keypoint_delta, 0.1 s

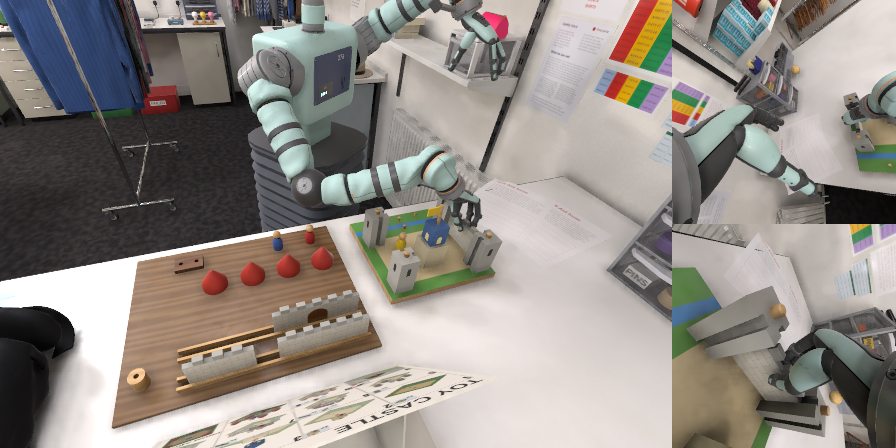R 343 531 627, 16 94 -29, 94 -5 35, 6, tips 13 28 104, 18 46 105, 4 47 105. L 321 213 801, 0 100 0, -82 0 57, 81, tips 13 10 103, 18 -89 104, 3 -90 105. Base. Camera 1567, 2 65 76, 100 -4 0

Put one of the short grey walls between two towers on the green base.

R500508500505499502494500498t501510497i500494498m500497498 L500500500500500500500500500 B500500500
